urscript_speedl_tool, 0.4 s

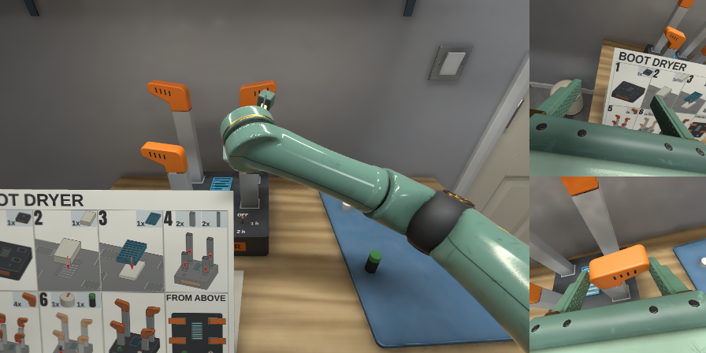R -17 266 477, 0 56 83, 100 1 -1, 87. L -461 205 163, 8 53 84, 100 0 -9, 106. Base. Head -10 34. Camera 493, 0 57 83, 100 0 0

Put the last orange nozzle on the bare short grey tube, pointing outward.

speedl(in_tool([-0.002, 0.000, 0.001, 0.00, 0.00, 0.00]), a=5) # right
rq_move(10) # right
speedl(in_tool([0.000, 0.000, 0.000, 0.00, 0.00, 0.00]), a=5) # left
rq_move(9) # left
set_base([0.000, 0.000, 0.000])
set_head([0.00, 0.00])
